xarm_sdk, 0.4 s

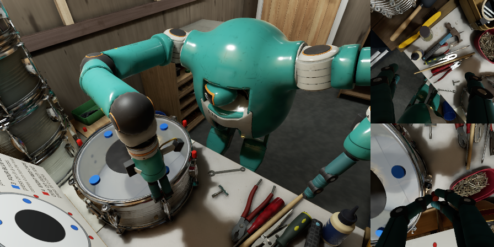R 529 1 943, -1 1 -100, 41 91 1, 0, tips 0 -8 144, 12 13 146, -12 4 145. L 374 346 1028, 1 1 -100, 68 -73 0, 126, tips 0 75 146, 12 -74 146, -12 -74 146. Base. Camera 709 233 1378, -62 -45 -64, -54 84 -7
right.set_servo_cartesian([529.3, 0.9, 943.3, 179.4, -0.8, 156.1])
right.set_gripper_position(0)
right.move_thumb(0.0, -7.7, 144.2)
right.move_index(11.5, 12.7, 146.1)
right.move_middle(-11.5, 3.7, 145.5)
left.set_servo_cartesian([373.8, 345.8, 1027.7, -179.9, -1.0, 43.0])
left.set_gripper_position(850)
left.move_thumb(0.0, 75.1, 145.7)
left.move_index(11.5, -74.4, 146.4)
left.move_middle(-11.5, -74.2, 146.5)
base.move(0.0, 0.0, 0.0)

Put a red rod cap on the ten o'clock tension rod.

right.set_servo_cartesian([519.6, -3.5, 940.9, 177.0, -1.0, 156.1])
right.move_thumb(0.0, 0.0, 140.6)
right.move_index(11.5, 1.2, 141.6)
right.move_middle(-11.5, 4.1, 145.2)
left.set_servo_cartesian([373.8, 345.9, 1027.6, -179.9, -1.0, 43.1])
left.move_thumb(0.0, 75.0, 145.7)
left.move_index(11.5, -74.1, 146.1)
left.move_middle(-11.5, -73.7, 146.2)
base.move(-0.1, -0.2, 0.0)
